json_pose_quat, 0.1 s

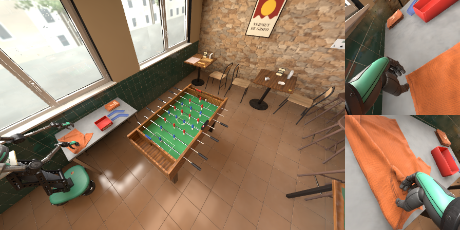R 434 -5 32, -13 -12 -98, 74 65 -18, 32, tips 15 23 124, 21 70 125, 4 70 125, -13 70 122, -28 72 109. L 530 367 62, 1 0 -100, -99 -15 -1, 32, tips 15 -24 125, 21 -70 125, 4 -70 125, -13 -70 122, -28 -73 109. Base. Camera 796 -1573 1436, 48 46 -74, 64 -76 -6
{"right": {"position": [0.434, -0.005, 0.032], "rotation": [0.034, -0.412, -0.907, 0.081], "gripper": 0.032, "thumb": [0.015, 0.023, 0.124], "index": [0.021, 0.070, 0.125], "middle": [0.004, 0.070, 0.125], "ring": [-0.013, 0.070, 0.122], "little": [-0.028, 0.072, 0.109]}, "left": {"position": [0.530, 0.367, 0.062], "rotation": [0.003, -0.760, 0.650, -0.002], "gripper": 0.032, "thumb": [0.015, -0.024, 0.125], "index": [0.021, -0.070, 0.125], "middle": [0.004, -0.070, 0.125], "ring": [-0.013, -0.070, 0.122], "little": [-0.028, -0.073, 0.109]}, "base": [0.000, 0.000, 0.000]}

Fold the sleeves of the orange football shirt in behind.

{"right": {"position": [0.433, -0.005, 0.032], "rotation": [0.034, -0.412, -0.907, 0.080], "index": [0.021, 0.071, 0.125], "ring": [-0.013, 0.071, 0.122]}, "left": {"position": [0.530, 0.367, 0.061], "gripper": 0.031, "thumb": [0.015, -0.023, 0.124], "index": [0.021, -0.071, 0.125], "ring": [-0.013, -0.069, 0.122], "little": [-0.028, -0.072, 0.110]}}
